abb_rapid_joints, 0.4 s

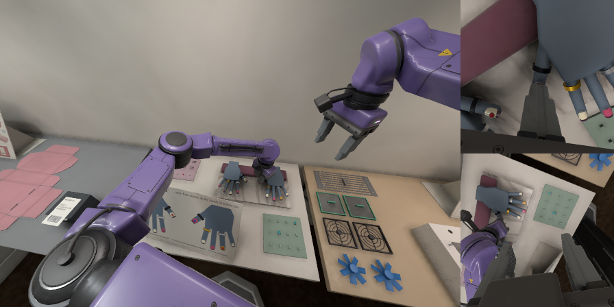R joints 138 23 62 83 97 112 -123, 498 -97 422, -1 0 -100, -71 -71 1, 60. L joints 87 18 74 72 -62 -88 -127, 564 62 78, 0 0 -100, -46 -89 0, 0. Torso joints 807. Base. Camera 124 31 704, 63 27 -73, 40 -92 0
T_ROB_R: MoveAbsJ [138.3,22.9,61.9,82.8,97.0,112.4,-122.6], vmax, fine, tool0;
T_ROB_R: g_MoveTo 60.0;
T_ROB_L: MoveAbsJ [87.3,17.5,74.3,72.3,-61.8,-87.6,-127.1], vmax, fine, tool0;
T_ROB_L: g_MoveTo 0.0;
Set_torso [807.3];
Set_base [0.0,0.0,0.0];

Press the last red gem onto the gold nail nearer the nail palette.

T_ROB_R: MoveAbsJ [138.0,22.9,62.0,83.0,97.0,111.9,-122.1], vmax, fine, tool0;
T_ROB_L: MoveAbsJ [91.2,32.6,72.4,86.2,-62.6,-87.0,-119.9], vmax, fine, tool0;
T_ROB_L: g_MoveTo 17.0;
Set_torso [811.2];
